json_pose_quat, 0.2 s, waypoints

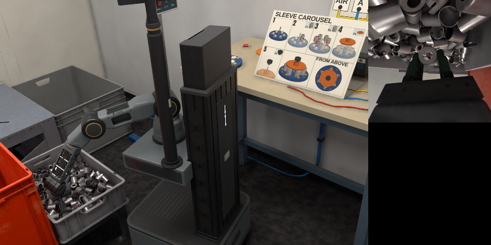R 521 314 392, 45 -37 -81, 48 87 -13, 33. Base. Camera -794 1131 1543, 49 -72 -50, -85 -51 -9
{"arm": {"position": [0.521, 0.314, 0.392], "rotation": [0.274, 0.217, 0.927, -0.134], "gripper": 0.033}, "base": [0.000, 0.000, 0.000]}

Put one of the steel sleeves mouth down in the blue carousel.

{"arm": {"position": [0.521, 0.316, 0.406], "rotation": [0.274, 0.218, 0.927, -0.135], "gripper": 0.002}}
